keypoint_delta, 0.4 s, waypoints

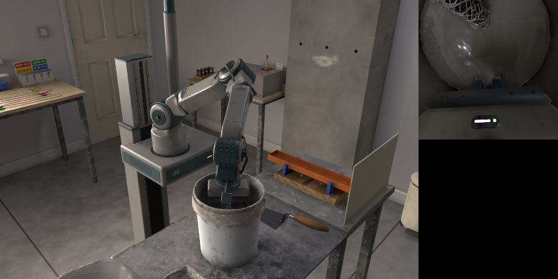R 43 641 846, 1 99 12, -100 1 2, 11. Base. Camera 1567, -1 42 91, 100 2 0

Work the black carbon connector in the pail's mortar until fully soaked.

R499470497489500492512500492 B500500500
